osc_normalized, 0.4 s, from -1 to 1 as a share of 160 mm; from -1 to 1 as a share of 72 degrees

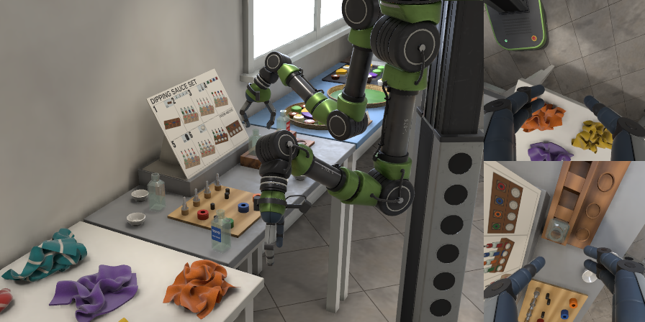R 397 -506 172, 0 0 -100, -100 7 0, 58, tips 0 -38 145, 12 37 147, -12 37 147. L 387 399 198, 0 0 -100, 17 99 0, 59, tips 0 38 145, 12 -38 146, -12 -38 146. Base. Camera 448 1646 968, 0 -92 -40, -100 0 -1

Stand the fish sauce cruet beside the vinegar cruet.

[0.101, 0.356, -0.007, -0.023, -0.017, 0.576, 0.08, 0.000, 0.000, 0.000, 0.000, 0.000, 0.000, 0.000, 0.000, 0.000, 0.001, -0.003, 0.001, 0.000, 0.000, 0.000, 0.06, 0.000, 0.000, 0.000, 0.000, 0.000, 0.000, 0.000, 0.000, 0.000, 0.000, 0.000, 0.000]
